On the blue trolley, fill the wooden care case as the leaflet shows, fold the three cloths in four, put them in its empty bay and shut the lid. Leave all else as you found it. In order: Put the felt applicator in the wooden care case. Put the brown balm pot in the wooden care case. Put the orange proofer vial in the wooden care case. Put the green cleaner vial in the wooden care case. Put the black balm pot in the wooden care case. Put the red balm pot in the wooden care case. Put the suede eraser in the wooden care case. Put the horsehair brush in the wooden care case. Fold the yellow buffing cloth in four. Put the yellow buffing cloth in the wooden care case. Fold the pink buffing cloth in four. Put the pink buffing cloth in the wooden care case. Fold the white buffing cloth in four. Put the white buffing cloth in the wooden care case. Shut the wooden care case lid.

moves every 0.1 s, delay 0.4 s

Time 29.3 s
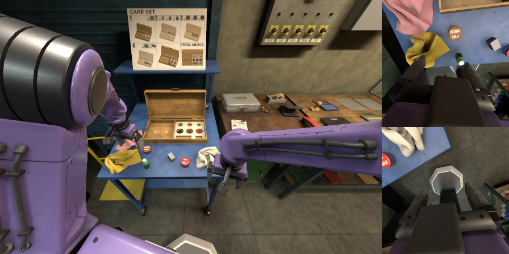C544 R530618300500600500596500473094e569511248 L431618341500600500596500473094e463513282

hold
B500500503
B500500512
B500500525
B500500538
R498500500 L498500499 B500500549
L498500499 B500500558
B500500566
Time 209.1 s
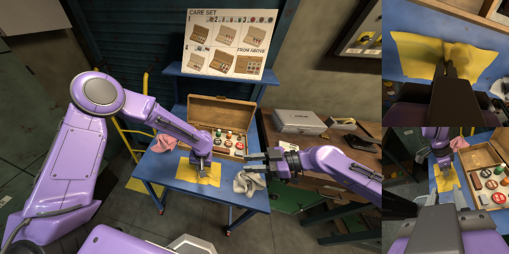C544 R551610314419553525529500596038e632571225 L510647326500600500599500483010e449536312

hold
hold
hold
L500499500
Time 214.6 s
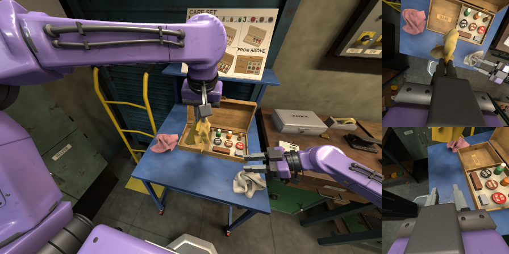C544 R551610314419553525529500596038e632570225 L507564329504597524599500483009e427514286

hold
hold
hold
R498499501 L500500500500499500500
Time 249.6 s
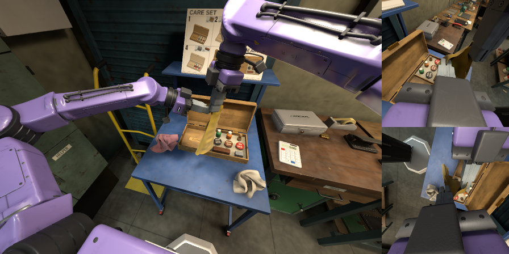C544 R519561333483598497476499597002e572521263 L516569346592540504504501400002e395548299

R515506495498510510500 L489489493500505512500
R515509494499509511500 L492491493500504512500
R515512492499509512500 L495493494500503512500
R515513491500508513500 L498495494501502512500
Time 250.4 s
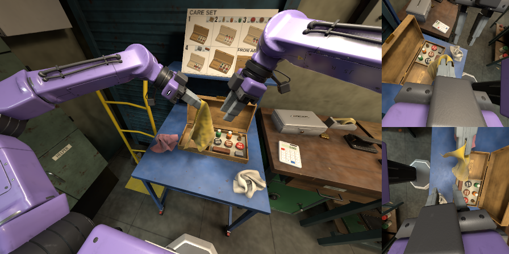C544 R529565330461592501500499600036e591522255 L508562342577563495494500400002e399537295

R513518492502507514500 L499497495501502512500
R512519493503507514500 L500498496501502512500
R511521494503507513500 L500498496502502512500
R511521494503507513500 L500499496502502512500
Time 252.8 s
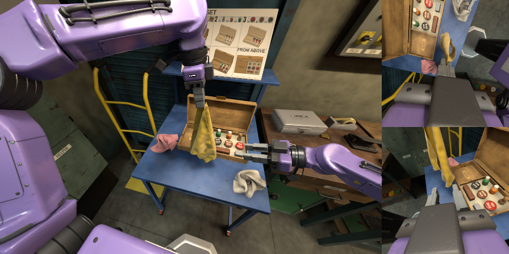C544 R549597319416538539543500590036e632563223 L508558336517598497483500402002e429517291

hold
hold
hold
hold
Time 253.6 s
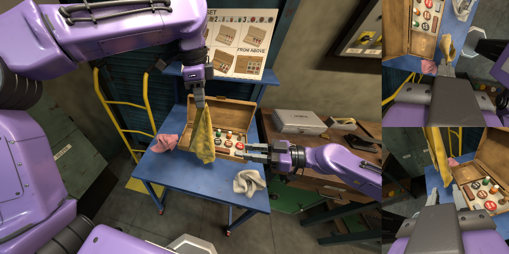C544 R549597319416538539543500591036e631563223 L508558336517598497483500402002e429517291

hold
hold
hold
hold
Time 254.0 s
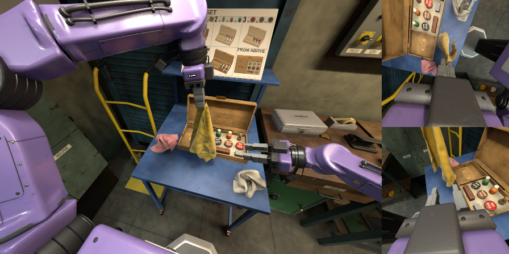C544 R549597319416538539543500591036e631563223 L508558336517598497483500402002e429517291

hold
hold
hold
hold
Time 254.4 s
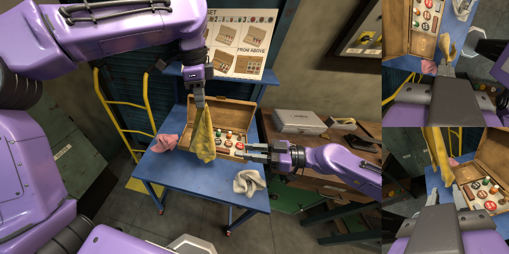C544 R549597319416538539543500591036e631563223 L508558336517598497483500402002e429517291

hold
hold
hold
hold
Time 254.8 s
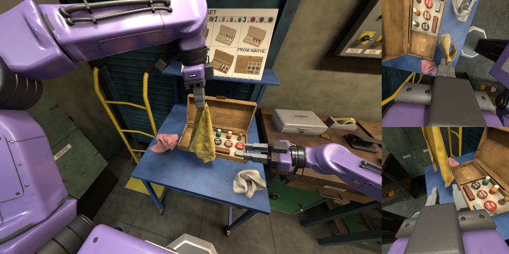C544 R549597319416538539543500591036e631563223 L508558336517598497483500402002e429517291

hold
hold
hold
R495501500501500501500
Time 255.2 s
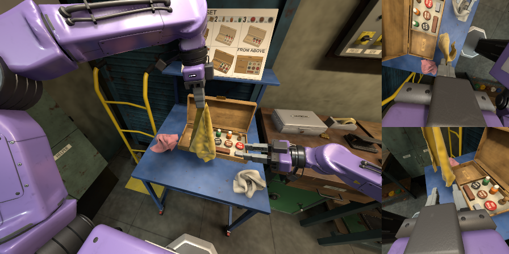C544 R549597319416538539543500591036e631563223 L508558336517598497483500402002e429517291

R488502500501500502497
R479503501501499503500
R472503502502499504497
R468504502502499505500
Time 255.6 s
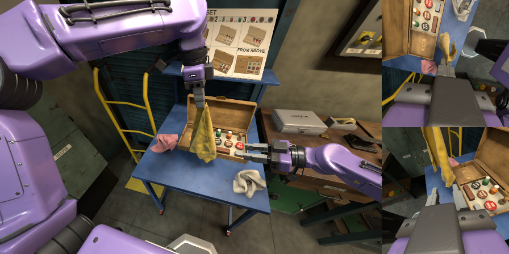C544 R549597319416538539543500590036e631563223 L508558336517598497483500402002e429517291

R466505502502500505500
R466505502503500505500
R466504502503500505496
R467504503502499505500
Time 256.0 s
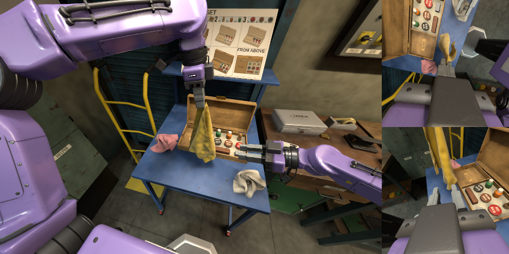C544 R542598320415534539542500591030e631563228 L508558336517598497483500402002e429517291

R469504503502499505500
R473505505
R477505506
R480505507
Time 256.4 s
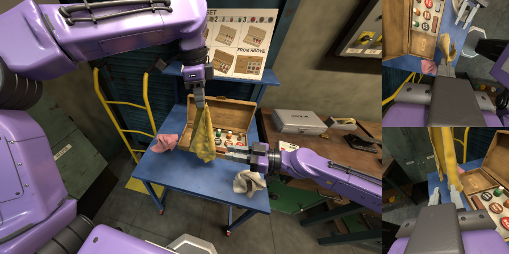C544 R531600321413528540541500591026e629565236 L508558336517598497483501402002e429517291

R482504507
R482505508
R483504508
R485504506
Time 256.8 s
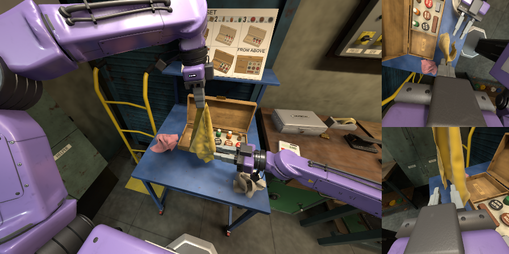C544 R521602322411524539540500591026e627568244 L508558336517598497483500402002e429517291

R489503505
R493502503
hold
R499500500
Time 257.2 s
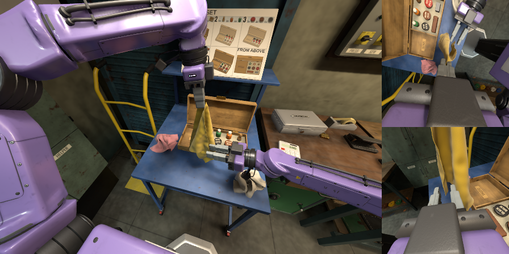C544 R515603325411524539540500591026e625569250 L508558336517598497483500402002e429517291

hold
hold
hold
hold
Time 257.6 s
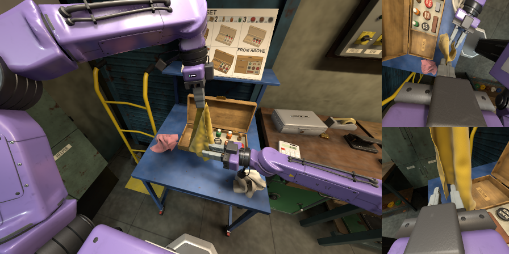C544 R513604326411524539541500591026e624570252 L508558336517598497483500402002e429517291

hold
hold
R500500500500500500474
hold
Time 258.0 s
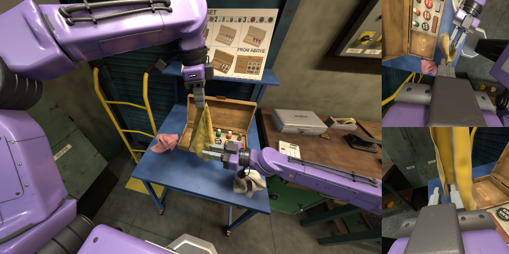C544 R513604326411524539541500591026e624570252 L508558336517598497483500402002e429517291

hold
hold
hold
hold
hold
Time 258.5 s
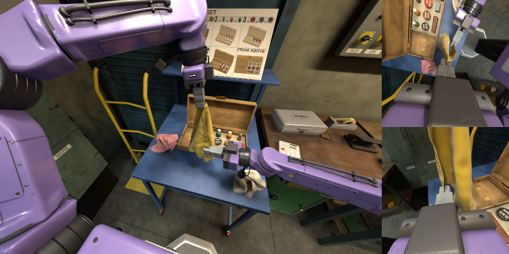C544 R513604326411524539541500591002e624570252 L508558336517598497483500402002e429517291

hold
hold
hold
R500499499500500499500 L498501499
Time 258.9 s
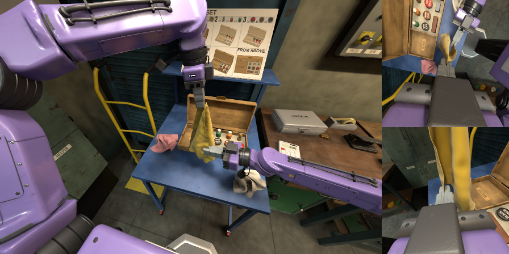C544 R513604326411524539541500591002e624570252 L508558336517598497483500402002e429517291

R501498498499500497500 L496502498500500501500
R501495496497499494500 L492505496
R502493494496498490500 L489507495500501501500
R503491493495498487500 L486510494500501501500
R504490493494498484500 L483511493500501502500
R505489492494498483500 L482512492500501502500
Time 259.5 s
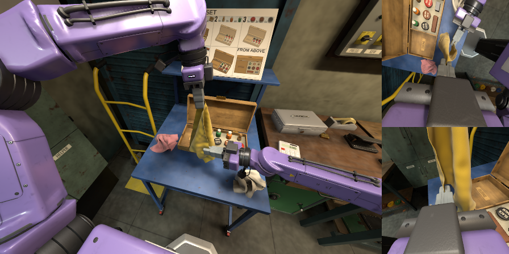C544 R513604325412527539541500591002e623566251 L507559335517599497483500402002e428517291

R506488492494498483500 L482512492500501502500
R506488491494498483500 L482513492500502502500
R506488491493498483500 L482513492500502502500
R506488491493498482500 L482513493e482506498
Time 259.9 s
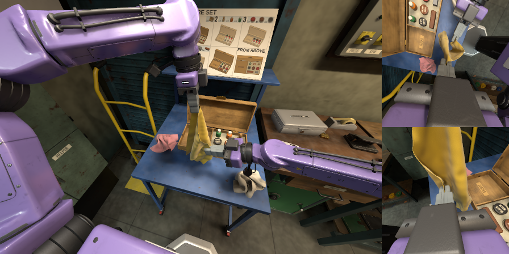C544 R515600323417543535538499593002e618547250 L502563333515599497482500402002e423517290

R506488491493498482500 L482512493500501502500e482507499
R507488491494498482500 L482513492500501502500e481510502
R507488491494498483500 L482513492501501502500e480513503
R507487491494498483500 L482513492501501502500e480513502
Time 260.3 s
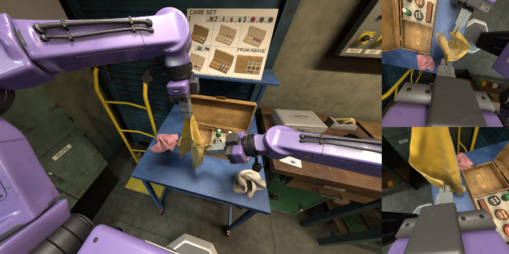C544 R517596320426561529536499593002e608529246 L496567330513599497480500402002e417518288

R507487491493498483500 L482512492500501502500e482512500
R506487491493498484500 L483512491500501503500e483512501
R505489489493498484500 L483512490499502503500e483514503
R504491487493497485500 L483511489498502503500e484513502
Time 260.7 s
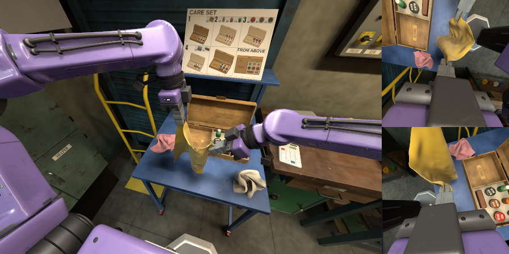C544 R519592317440576522533499594002e596517241 L490572328511599498479500402002e410522289

R502493484492497486500e484493498 L484510487497502503500e486510500
R500494482491497488500e492498502 L484509485496501504500e488510500
R500495481490497488500e497501506 L485509483495501505500e489511502
R500496480490497489500e497501507 L485509482495502505500e490510501
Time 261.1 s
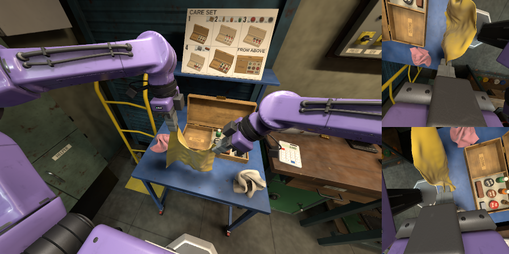C544 R521588313455588514531501595002e586511238 L484576325508600497477499403002e404527290

R500497480490497489500e497501508 L485509483495502505500
R499496480491497489500e497502509 L485509483495502504500
R499496480491497488500e496502510 L485508482494501504500e491508499
R499496480491497489500e497503512 L485509482494501504500e490512502
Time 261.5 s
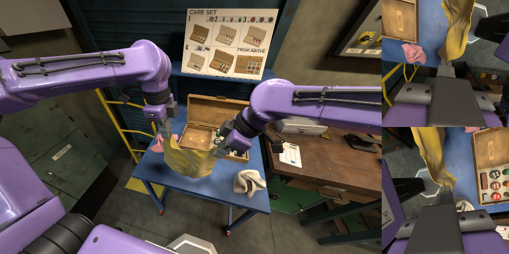C544 R521586307467594503528507596002e584510239 L478579319503600492476493403002e400530290

R499498481490497490500e497504512 L486510482494501504500e491512502
R499503481490497492500e496503511 L488512483494501504500
R498508481491498494500e494502509 L490513482494501503500
R498511481492498495500 L492515482494501503500
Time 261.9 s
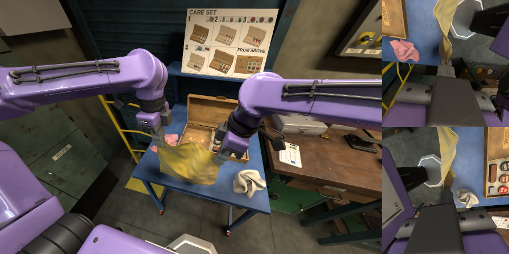C544 R521585300480598492527513596002e583511242 L473582313499599486475486404002e397533289

R498514480492499496500 L493516482493500502500
R498515482492499497500 L494517483493500502500
R498517484493499498500 L495518485494500502500
R498520488494499499500 L497520488495500501500
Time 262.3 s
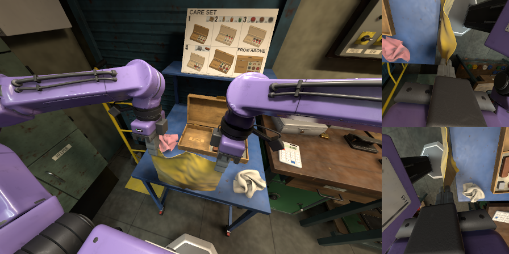C544 R520587294489598481525521594002e581512244 L470586307495598480475479406002e394536289

R499522492 L498523492
R499525495497500500500 L499525496498500500500
R500525498 L499526498
R500524500 L500524500499500500500
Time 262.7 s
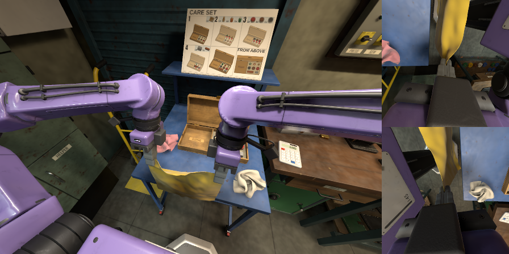C544 R519592288492596473525528593002e580512247 L468592302492596473475472407002e393538290

R500522500 L500521500499500500500
R500517500 L500516500
R500511499 L500511499
R500506500 L500506500
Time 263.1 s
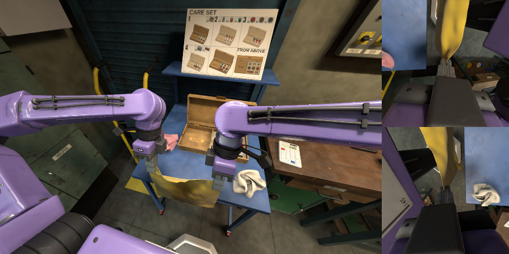C544 R519601287492595471525530592002e579514251 L467601301492595471475470408002e392542292

R500502500499500500500
hold
hold
hold
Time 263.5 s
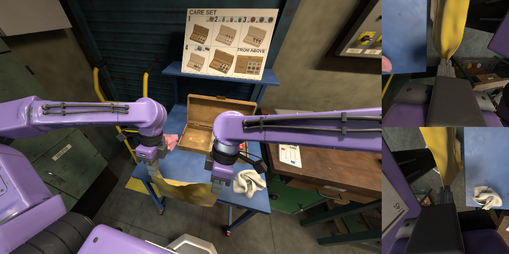C544 R519605287492595471525530592002e578515253 L467605301492595470475469408002e392543293

hold
R500503499 L500502500
R500507500 L500506500499500501500e500505504
R501514500 L499513500
R501521500499500501500 L499520500498500501500
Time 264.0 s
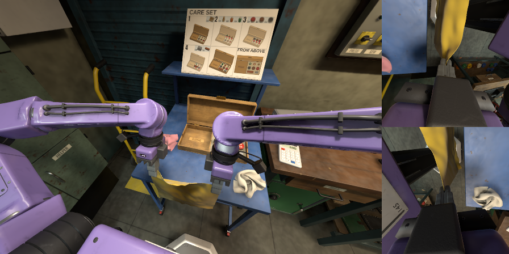C544 R519606287492595470525531592002e578515253 L467606301492595470475469408002e392543293

R501529500498500501500 L499527501498500500500
R501534500497500501500 L499532501498500500500
R501536501 L498534501498500500500
R501536501498500501500 L498535501498500501500
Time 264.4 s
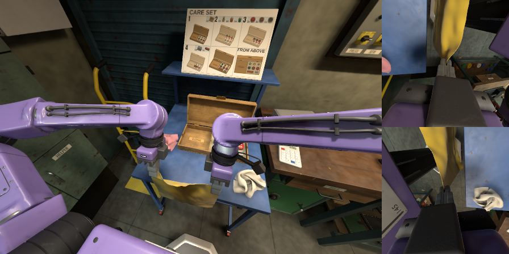C544 R519608287492595470525531592002e578516255 L467608301492595470476469408002e392545295

R501536501498500501500 L498535501498500501500
R501536501498500501500 L499534501498500501500
R502533503497500501500 L500531504497500500500
R502528506 L501527508497500500500e506512512
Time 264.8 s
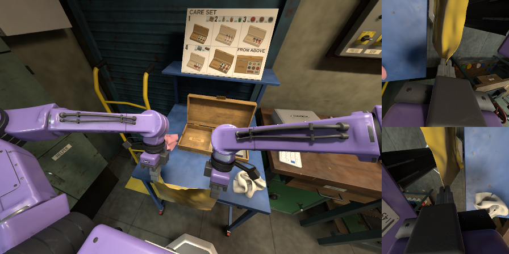C544 R519619287491594467525534591002e576520262 L467618302491594467476466409002e393549298

R503521510497500501500 L502521513497500500500
R504515515497500501500 L504517517497500501500
R505510518496500501500 L506513520497500501500
R506508519496500501500 L507511522497500501500
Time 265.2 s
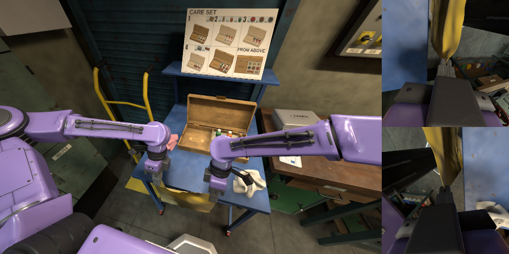C544 R520631288490593464524537590002e575526269 L467630303490593464476463410002e396552302

R505506520 L506509523497500501500
R505505520498500501500 L506507523
R505503521498500500500 L506504523498500500500
R506501521 L506502522499500500500
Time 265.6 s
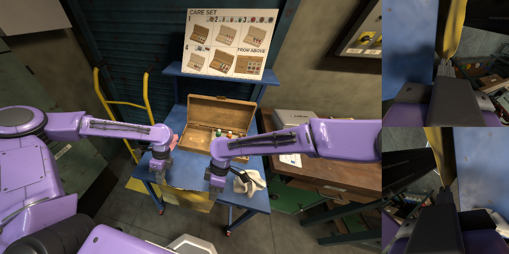C544 R521637293489591460524541588002e575532273 L468636308489591460476459412002e401554307

R506500522 L506501522e512503508
R506499522 L506500522e512504508
R506500522 L506499522
R506499522 L506499523
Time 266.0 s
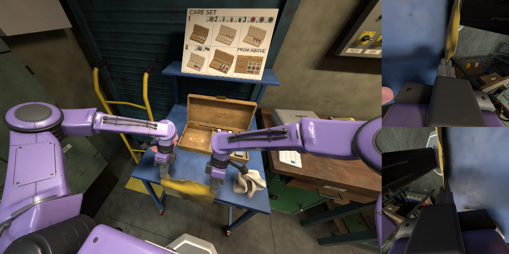C544 R523638300489590458523544587002e575536277 L470638316489590458477456413002e406554310

R506499523 L506499522
R506499523 L506499523
R507499523 L506499522
R506500522 L506499522
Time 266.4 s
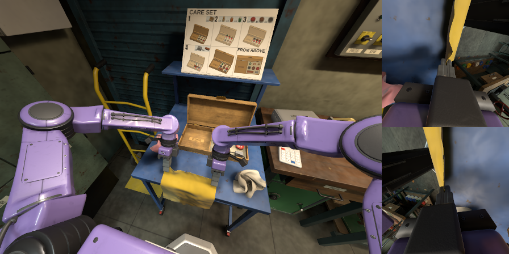C544 R525638307489590457523544587002e574539279 L472638324489590458477456413002e410555313

R506499522 L506499522
R506499522 L506498522
R506496521501500500500 L506496522
R506494521 L506494521501500500500e511503505
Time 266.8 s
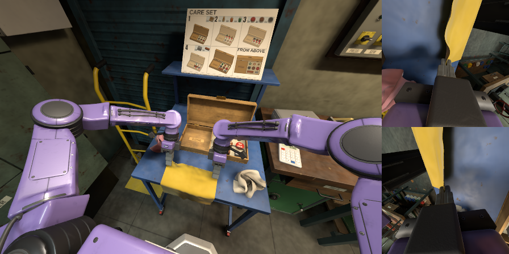C544 R527638315489590457523544587002e573543281 L474638331489590458477456413002e415555315

R505491520502500500500 L506491520502500500500
R505488519 L505489519
R505487518502500499500 L505487519502500499500
R505486518502500499500 L505486518502500499500
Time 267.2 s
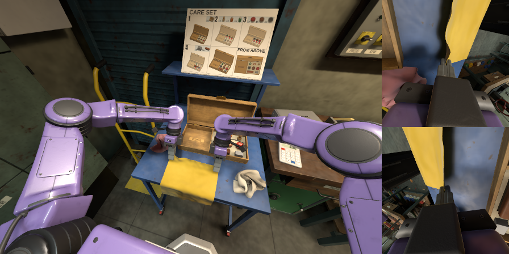C544 R529637323489590458524544587002e572546282 L476637339489590458477456413002e420556317

R505486519502500499500 L505486518502500499500
R505486519502500500500 L505486518502500500500
R505487518502500500500 L505486519502500500500
R505487518502500500500 L505486519503500500500
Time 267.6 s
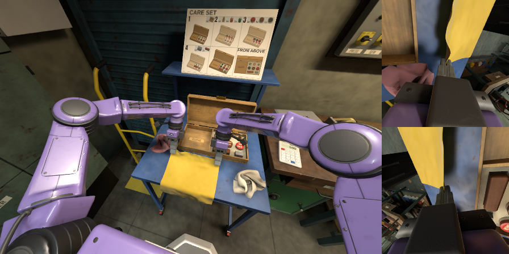C544 R531633329489591460524542588002e570547283 L478633345489591459476458412002e423555318

R505488517502500499500 L505487517
R504489515502500499500 L504489515502500499500
R503491511 L503492511
R502494507501500500500 L502495507
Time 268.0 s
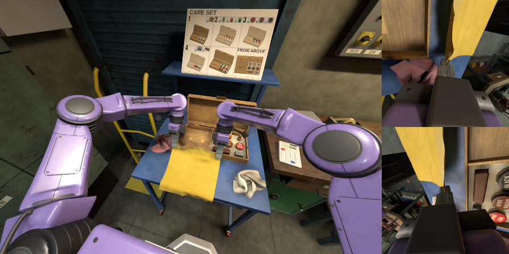C544 R533629335490592462524540589002e568549284 L479629352490592462476460411002e426554318

R501497504
hold
L500499500
hold
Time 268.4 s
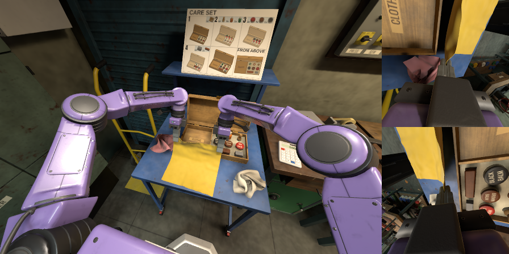C544 R534625340490593464524538589002e567550285 L481625356490593463476462411002e429553319

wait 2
Re503503500 L500500500
Re507506501
Re512510502
Re514512503
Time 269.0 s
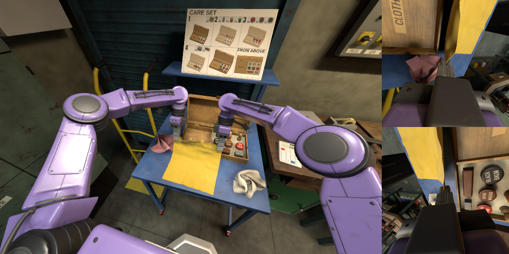C544 R534625341490593464524537590002e567550285 L481625357491593464476462411002e429553319

Re515515503
R500500499501500500500 L500500499501500500500
R499500497502500499500 L499500497502500500500
R497499492504500499500 L497499492504501499500
